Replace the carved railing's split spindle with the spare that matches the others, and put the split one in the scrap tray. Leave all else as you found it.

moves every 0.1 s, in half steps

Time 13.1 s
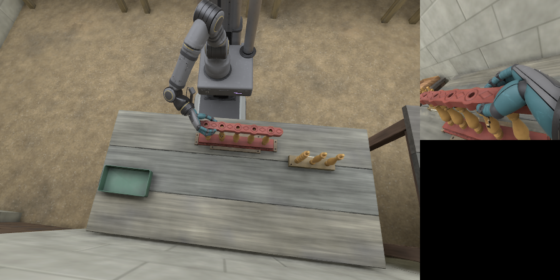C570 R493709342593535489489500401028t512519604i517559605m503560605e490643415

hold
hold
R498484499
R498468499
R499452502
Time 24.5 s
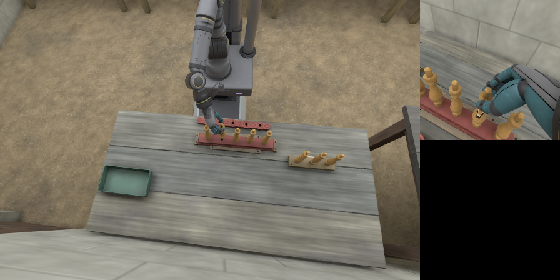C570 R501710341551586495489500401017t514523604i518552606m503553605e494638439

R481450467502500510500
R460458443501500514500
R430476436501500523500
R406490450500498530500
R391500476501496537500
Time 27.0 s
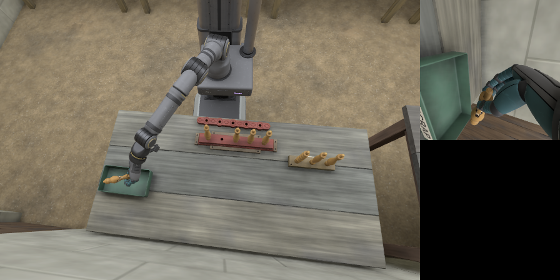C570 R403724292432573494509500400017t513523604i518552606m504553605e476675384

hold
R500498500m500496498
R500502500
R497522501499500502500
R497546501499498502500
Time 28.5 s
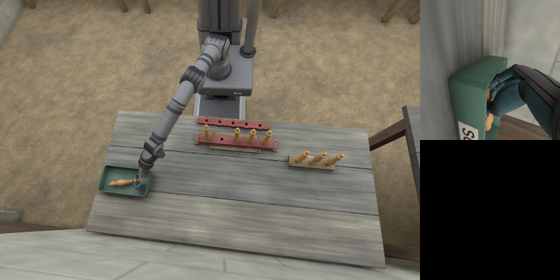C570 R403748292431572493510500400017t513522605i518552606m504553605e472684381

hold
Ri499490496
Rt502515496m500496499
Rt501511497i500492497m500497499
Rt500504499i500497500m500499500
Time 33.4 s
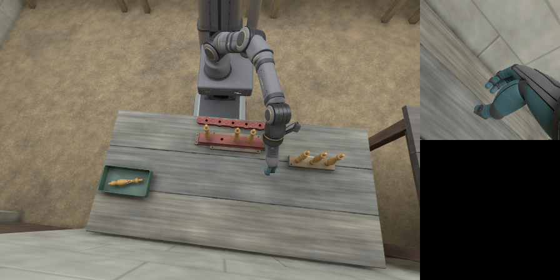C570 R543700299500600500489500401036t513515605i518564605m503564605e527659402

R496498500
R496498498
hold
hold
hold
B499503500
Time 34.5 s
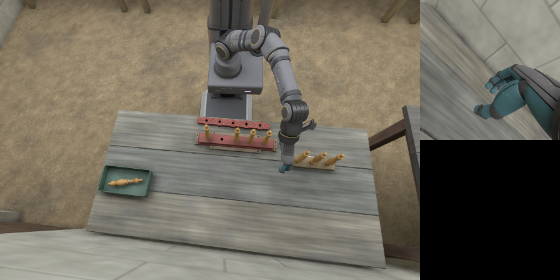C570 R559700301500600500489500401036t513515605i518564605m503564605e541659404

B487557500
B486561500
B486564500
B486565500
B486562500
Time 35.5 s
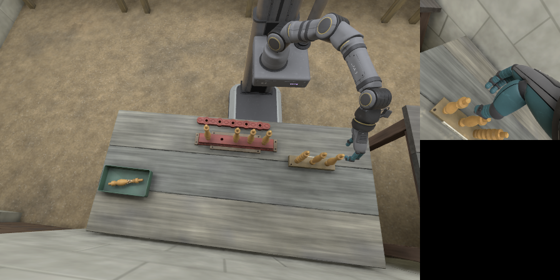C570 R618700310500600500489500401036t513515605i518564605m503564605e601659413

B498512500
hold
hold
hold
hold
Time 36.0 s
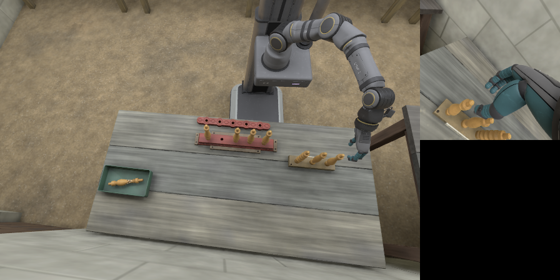C570 R619700310500600500489500401036t513515605i518564605m503564605e604659413

hold
hold
R497502501
R496520500
R496542500
R496562500
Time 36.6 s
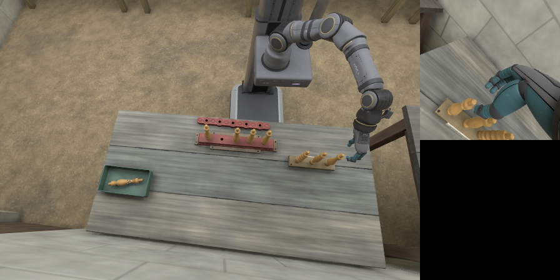C570 R619703310500600500489500401036t513515605i518564605m503564605e605659414

R497570501
R497566501
R497554501t499503500i500497500m500497500
R497536501t499506500i500495500m500495500
R497522501i500495500
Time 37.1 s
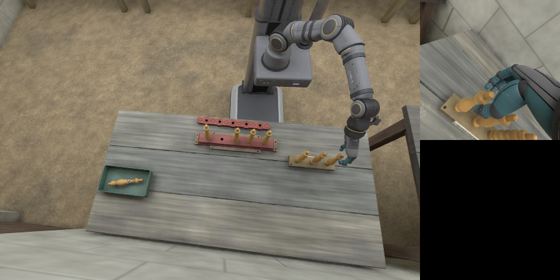C570 R619717310500600500489500401032t513517605i518562605m503561605e606660413

Rt500505500i500495500m500495500
Rt500505500i500495500m500495500
Rt500505500i500495500m500495500
Rt500505500i500495500m500495500
Rt500499500i500494500m500499500
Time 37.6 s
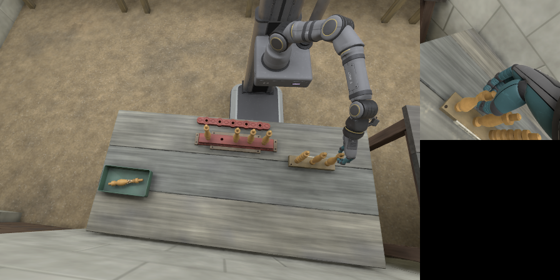C570 R619718310500600500489500401020t513523605i518555606m503555605e607660413

Rt500505498i500497499m500499499
Rt501511497i500495498m500498499
Rt502516495i500493497m500496498
Rt502514496
R498496499i499492497m500495498
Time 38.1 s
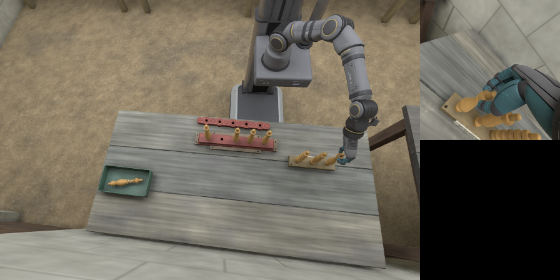C570 R619718310500600500489500401017t513525604i518554605m503554605e607660413

R498482499
R497462501
R496440503
R493428510
R482430538
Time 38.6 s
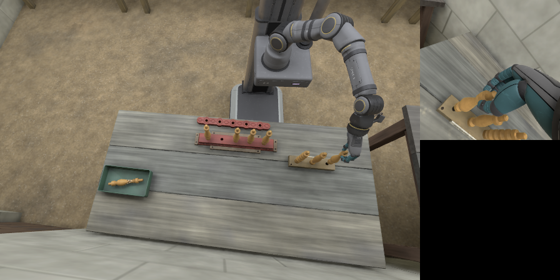C570 R619709311500600500489500401017t513525604i518554605m503554605e605658414

R464442567
R437464580
R411486573
R390500550
R378502528
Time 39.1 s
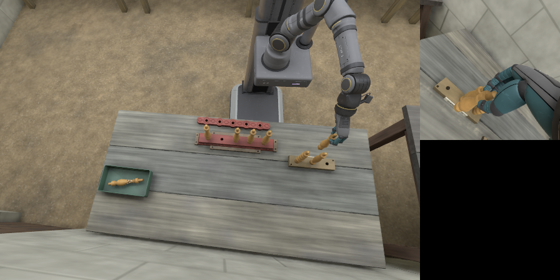C570 R604702325500600499489499401017t513525604i518554605m503554605e595645429

R374500510
R372500502e462490500
R372500493
R372500486
R373500480
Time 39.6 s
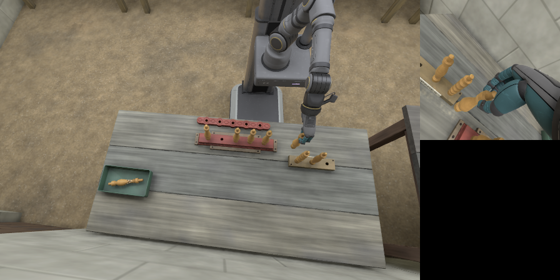C570 R575702326500600500489500401017t513525604i518554605m503554605e585643429

R373500480
R373498482
R372498489
R372500498
R371500504
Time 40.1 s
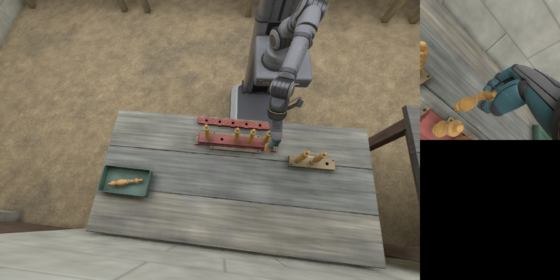C570 R546702323500600500489500401017t513525604i518554605m503554605e578646420

R373500509
R374500512t500513497
R373500514e452526463
R375500517e449530464
R383502533
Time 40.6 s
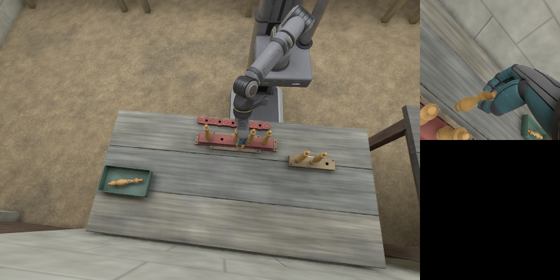C570 R517702325500600500489500401017t512524604i518554605m503554605e567651412

R398504552
R426510571
R457518577
R480530559
R492536532
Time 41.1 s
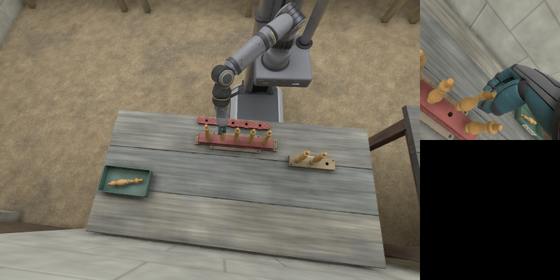C570 R502705339500600499489499401017t512524605i518554605m503554605e561649416

R494528511
hold
hold
hold
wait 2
R503500499
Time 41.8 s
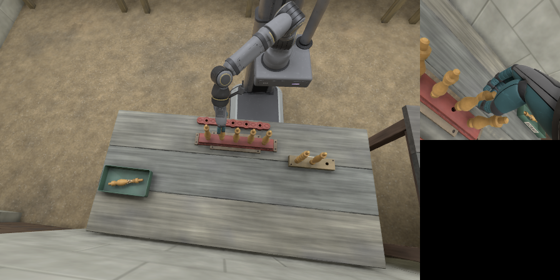C570 R501709341500600500489500401017t512524605i518554605m503554605e561649416

Rt502513496i500492498
hold
hold
R503506499504500502500
R505510498507500504500
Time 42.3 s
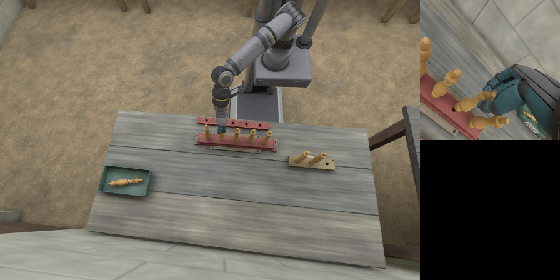C570 R501709341500600500489500401017t512525604i518554605m503554605e561649416

R506512497507500504500
R504512497
R501512498
R498512499
R498512499
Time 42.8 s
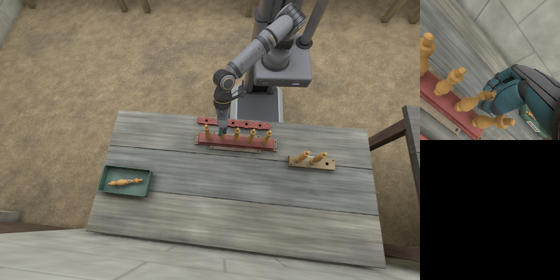C570 R502712340498600503489503401017t512525604i518554605m503554605e562650415

R500512500
R500510500
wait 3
R500500500t502510497i499494498m501496499
Rt501503499i500498499m500499499
R500498500t500499500i500501500m500501500
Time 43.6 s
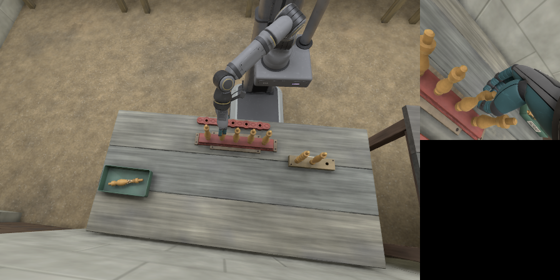C570 R502713341498600503489503401018t512524604i518554605m503555605e561650415

R500494500t500499500i500502500
R499486502498500499500t500499500i500502500m500502500
R496478503496500498500t500498500i500502500m500503500
R496474503495500497500t500497500i500503500m500504500
R496478503496500495500t501503500i500498500m501498500
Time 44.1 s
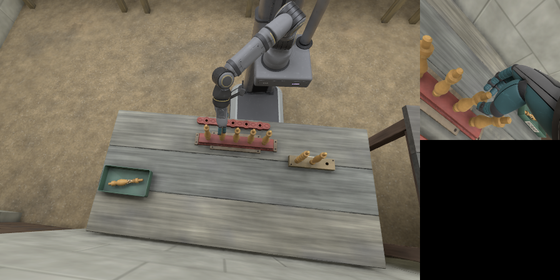C570 R502710341499600501489501401025t512521604i518558605m503559605e561649416

Rt501506500i500496500m501496500
R497496501
Rt500504500i500496500m500496500
R498502499i500499500m499500500
Rt500507498i499496499m500498500
R500504500t500501500i499500500m500500501
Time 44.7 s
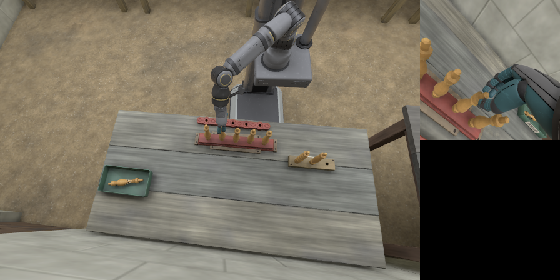C570 R501709341500600501489501401012t513528604i518552605m503554605e561649416

R500504500t501507498i500496499m500498499
R500506500t501511496i500492497m500496498
R500514500t501508497i500494498m500497498
R500524500t500504499i500496499m500499500
R500532500500500500500t501503499
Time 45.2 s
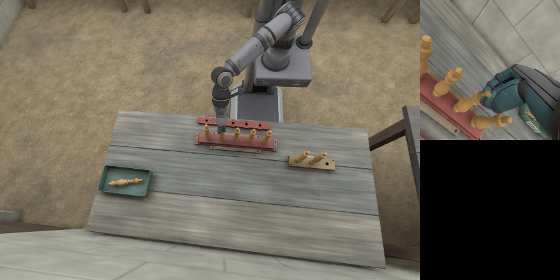C570 R501711341500600500489500401006t512532603i518551604m503550604e561649416

R500534500t502505499i499495499m500500501
R500534500t502506498i499494498m500499500
R500536500t502507498
R500538500i500495499m500499500
R500536500t502507498
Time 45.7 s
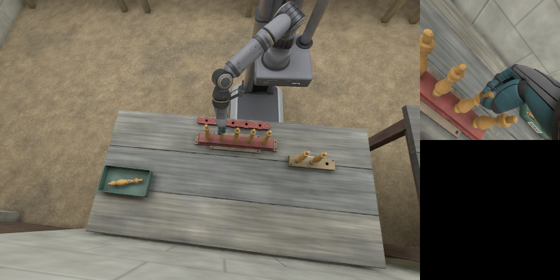C570 R501714341500600498489498401005t512531603i518548603m503549603e560650416

R500526500
R498518499
R498510499
R499504502t502506498i499499500
R499502502t502505499i499500501m500501501
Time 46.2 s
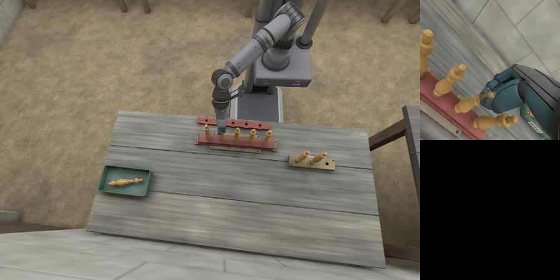C570 R501713341500600500489500401005t512531603i518548604m503550604e560650416

Rt501503499
Rt501501500i500500501
Rt501500500i500501500m500501500
Rt501499500
Rt501499500i500502500
R501500498t500499500
R501494498t501500500m500501500
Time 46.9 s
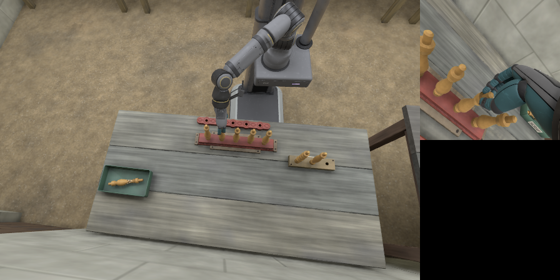C570 R501713341500600500489500401008t512530604i518550604m503551604e560650416

Rt500495501i500506501m500506501
R500492500t500484501i500515501m500515501
R500494500t500478501i500521501m500517501
R500492500t500481500i500517500m500516500
R500474500
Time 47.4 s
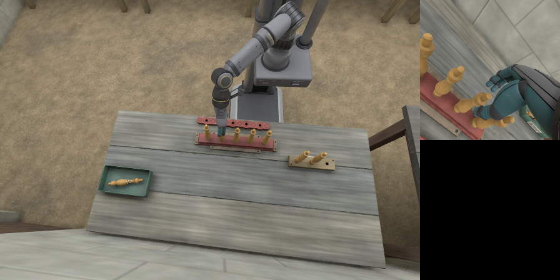C570 R501711341500600500489500401048t513510605i518571606m503570606e560649416

R502454501
R505438507
R514436521
R530454550t500499500
R548478575
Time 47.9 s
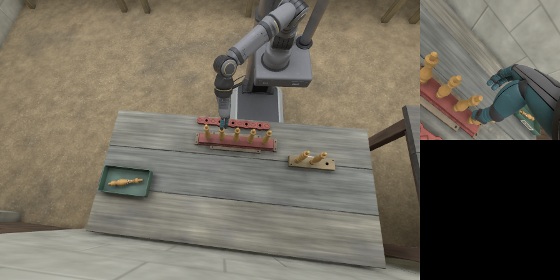C570 R505700347500600500489500401054t512506604i518572605m503573605e563646422

R560508591
R559534590
R546568567
R528596542
R513614518
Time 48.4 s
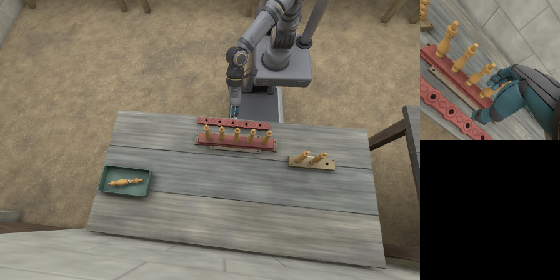C570 R516712363500600500489500401054t512506604i518572605m503573605e568639441

R503622506
R500620500e493516433
R498614499e488522428
R498594499e487522439
R500568500
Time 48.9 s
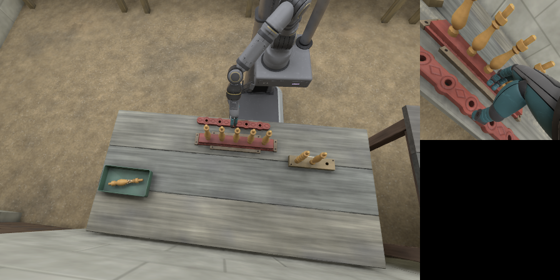C570 R516738363500600500489500401054t512506604i518572605m503573605e565643427

R500538500
hold
hold
hold
R499516502500502500500
R498534504
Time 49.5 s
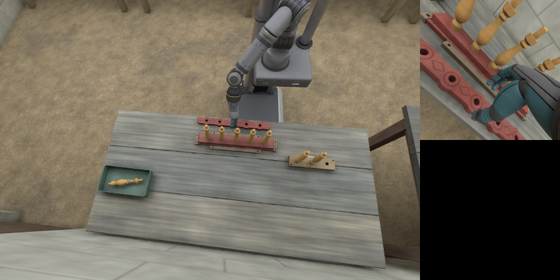C570 R516741363500600500489500401054t512506604i518572605m503573605e564644424

R499546502498502499500
R499544502t500503500i500497500m500497500
R502532501t500505500i500495500m500495500
R500518500i500495500
R501508498t500505500i500495500m500495500
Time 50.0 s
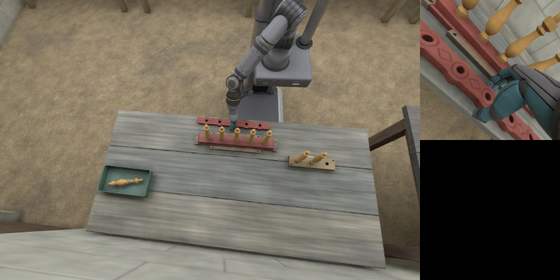C570 R516750363501600499488500401047t513509605i518568605m503569605e562647419

Rt500504500i500495500m500495500
Rt500504500i500495500m500495500
Rt500504500i500495500m501500500
Rt500504500i500495500m500502500
Rt500505499i500497499m500498499
Rt501515497i500490498m500493498
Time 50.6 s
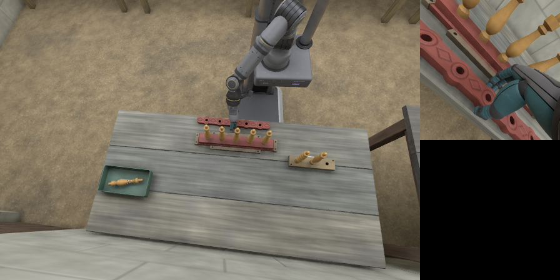C570 R516750363501600499488499401038t513514605i518563606m503566605e562647419

Rt502519496i500488497m500492498
Rt501515497i499490498m500494499
R498496499t501517496i499489498m500494499
R498482499t501518496i499488498
R500464500t502520495i499486497m501492498
R500442500
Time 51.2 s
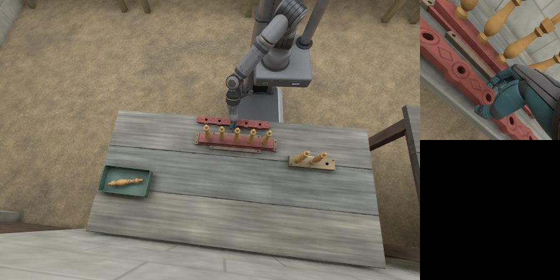C570 R516748363501600499488500401035t513516604i518562605m503564605e562646421

R500424500t502522495i499485496m501491498
R498404499t502524494i500483496m500490498
R500388500t502527492i500482495
R500378500
R500374500
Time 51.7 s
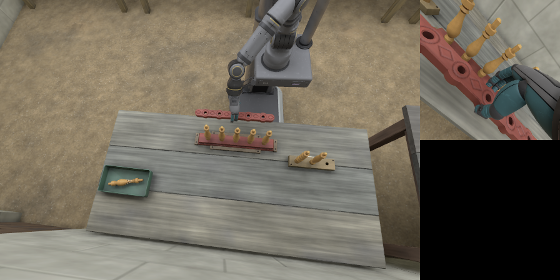C570 R516726363501600499488499401034t513515604i519561605m503563605e567640435

R499374497502498501500m501490497
R499378493
R503388470
R506406442500500500500
R509442412
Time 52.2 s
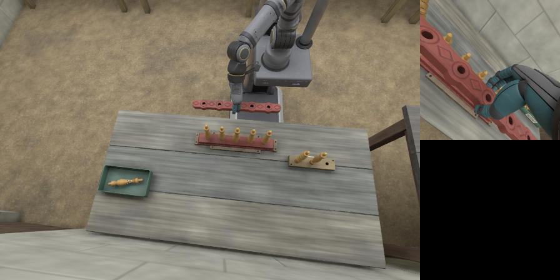C570 R516699359500600500489500401034t513516604i519561605m504563605e568639442

R509474394
R509502403
R506518424
R503528456
R502532479
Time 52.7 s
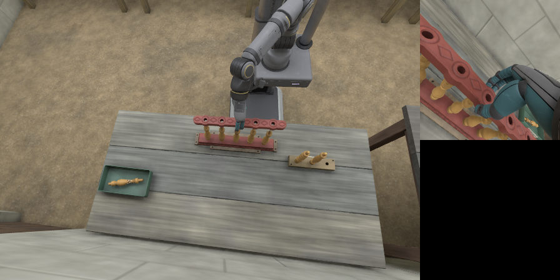C570 R518699340500600500489500401034t513516604i519561605m504563605e568643426

R499522493
hold
hold
hold
R501508498500502504500
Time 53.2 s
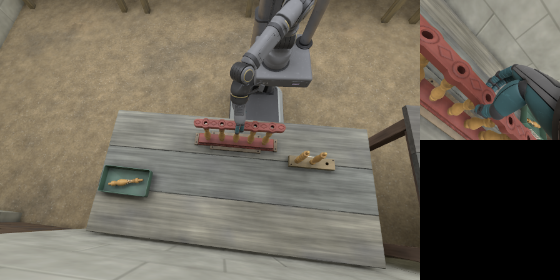C570 R518702339500600500489500401034t513516604i519561605m504563605e568644425

R502516496500502509500
R501522498
R500522500
R500522500502500501500
R500522500e506504489
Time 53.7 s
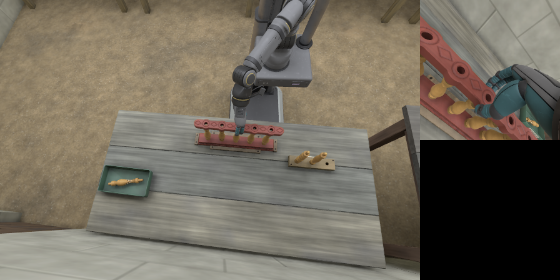C570 R518707339496600500488499401034t513516604i519561605m504563605e568644425

R500514500
hold
hold
R499510497
R500520496
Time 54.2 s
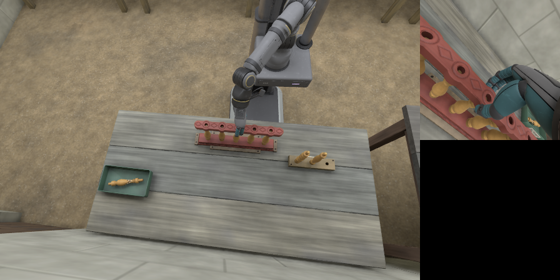C570 R518709339496600500488500401034t513516604i519561605m504563605e569644423

R501528498
R501534498
R500520500
hold
R498514499
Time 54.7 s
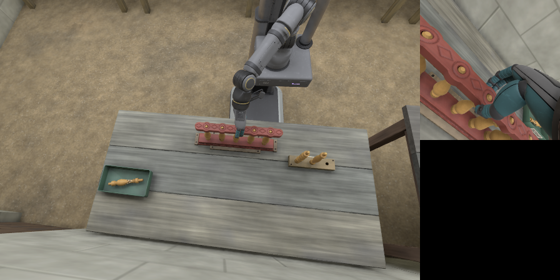C570 R518712338496600500488499401034t513515604i519561605m504563605e569644422

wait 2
Rt503521495i498488497m500492498
Rt501507499i499496499m500497499
R498512499t500499500i500501500m500501500
R498508499t500499500i501501500
R498490499t500499500i501502500m500502500
R497464501t500498500i500502500m500503500
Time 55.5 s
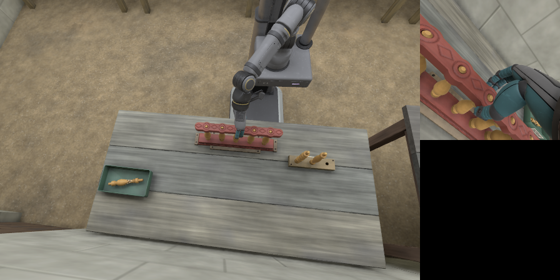C570 R518712338496600501488500401039t513512604i519563605m504565605e569645422

R499438502t500495500i500506500m500506500
R499424506t500491500i499509501m500508501
R502412522t500494500i499508500m500506500
R504408543m500503500
R506414565
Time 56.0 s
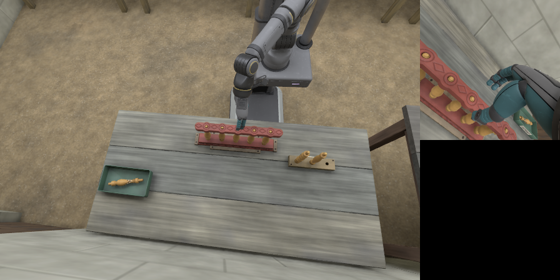C570 R519693343496600500488500401054t512505604i518572605m503573605e569642429

R507426576
R506446569
R504462552t500501500
R503480529
hold
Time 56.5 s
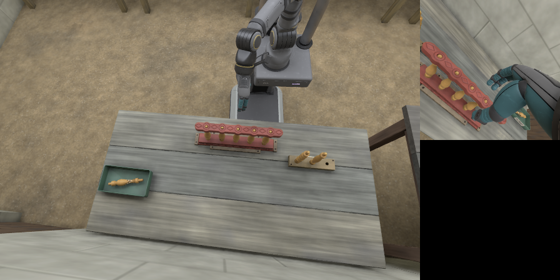C570 R520683356496600500488500401054t512506604i518573605m503573605e569639445

hold
R499500497500498500500
hold
hold
hold
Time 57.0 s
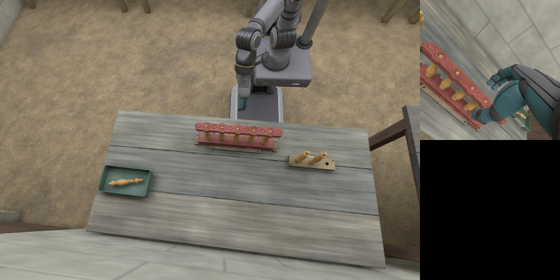C570 R520683356496600500489500401054t512506604i518573605m503573605e569639445

hold
hold
hold
hold
hold
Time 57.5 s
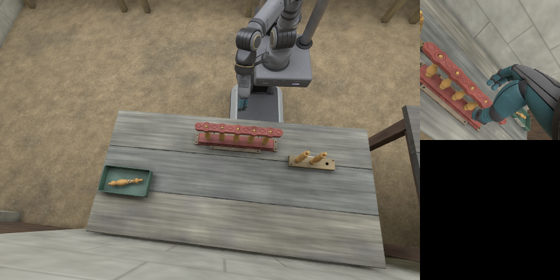C570 R520683356496600500489500401054t512506604i518573605m503573605e569639445

done
